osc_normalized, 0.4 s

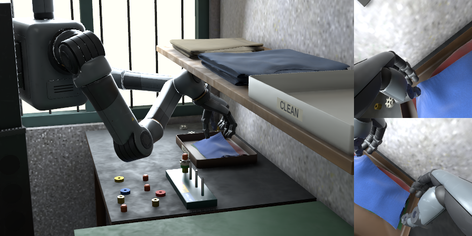R 586 -126 106, 1 0 -100, 96 -28 1, 51, tips 17 13 124, 27 81 125, 6 81 125, -16 81 121. L 696 23 80, 1 0 -100, -95 32 0, 12, tips 17 -33 124, 25 -61 125, 6 -61 124, -14 -61 121. Base. Camera -443 -1588 633, 49 83 -26, 86 -51 -1

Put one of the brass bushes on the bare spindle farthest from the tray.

[-0.067, 0.018, 0.013, 0.007, 0.010, -0.017, -0.07, 0.000, 0.000, 0.000, 0.000, 0.000, 0.000, 0.000, 0.000, 0.000, 0.000, 0.000, 0.000, -0.016, -0.002, -0.007, 0.000, 0.000, 0.000, 0.73, 0.000, 0.000, 0.000, 0.000, 0.000, 0.000, 0.000, 0.000, 0.000, 0.000, 0.000, 0.000, 0.000, 0.000, 0.000]
